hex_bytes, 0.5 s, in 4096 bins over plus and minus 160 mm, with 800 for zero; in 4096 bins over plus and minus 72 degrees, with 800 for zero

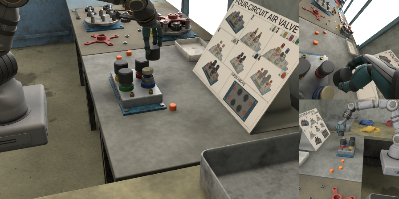R 1 406 1064, 0 100 0, 50 0 86, 40, tips 12 10 105, 21 63 105, 6 63 106. Base. Camera 562, -1 49 87, 100 2 0

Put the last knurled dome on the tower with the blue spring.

7FA6C58C07F98026DFB048138017FF800800800800800800800800800
